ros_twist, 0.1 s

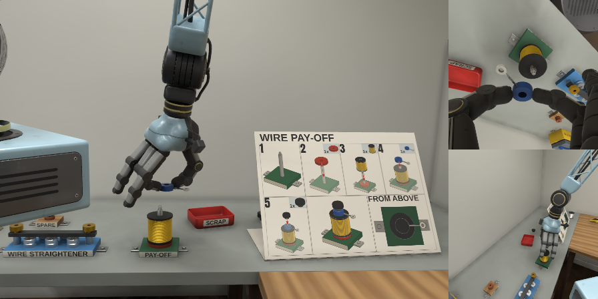R 516 172 141, 2 24 -97, -99 16 2, 27, tips 0 -27 158, 30 100 174, 0 23 160, -30 100 174. Base. Camera -61 -549 389, 72 67 -17, 69 -73 3

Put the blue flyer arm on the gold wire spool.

twist: {linear: {x: -0.062, y: -0.018, z: 0.028}, angular: {x: 0.01, y: 0.02, z: 0.83}}
gripper: {position: 0.012}
thumb: {thumb_x: 0.000, thumb_y: 0.000, thumb_z: 0.000}
index: {index_x: 0.000, index_y: 0.000, index_z: 0.000}
middle: {middle_x: 0.000, middle_y: 0.000, middle_z: 0.000}
ring: {ring_x: 0.000, ring_y: 0.000, ring_z: 0.000}
cmd_vel: {linear: {x: 0.000, y: 0.000}, angular: {z: 0.00}}
